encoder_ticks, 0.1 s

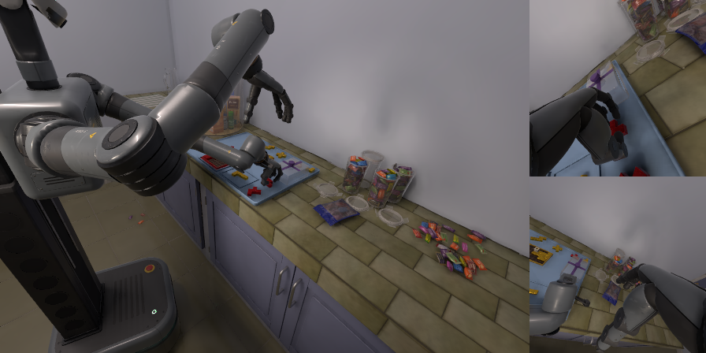R joints 80 79 -44 97 -98 88 -143, 566 -205 1119, 1 0 -100, 100 0 1, 96, tips 17 -11 123, 29 104 124, 6 105 125, -18 105 121. L joints 64 1 -59 53 19 -82 83, 686 -72 779, 0 2 -100, -93 -38 0, 12, tips 17 -27 108, 26 -66 109, 6 -44 75, -13 -40 67. Torso joints 546. Base. Camera 257 -793 1345, 41 74 -54, 90 -44 8
2963,2941,1546,3152,927,3045,420,96,17,-11,123,29,104,124,6,105,125,-18,105,121,2779,2062,1378,2651,2259,1109,2995,12,17,-27,108,26,-66,109,6,-44,75,-13,-40,67,546,0,0,2048

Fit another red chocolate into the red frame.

2964,2941,1546,3152,927,3046,421,96,17,-11,123,29,104,124,6,104,125,-18,105,121,2774,2058,1373,2644,2255,1118,2999,11,17,-27,107,25,-66,109,6,-44,75,-13,-40,67,546,0,0,2048
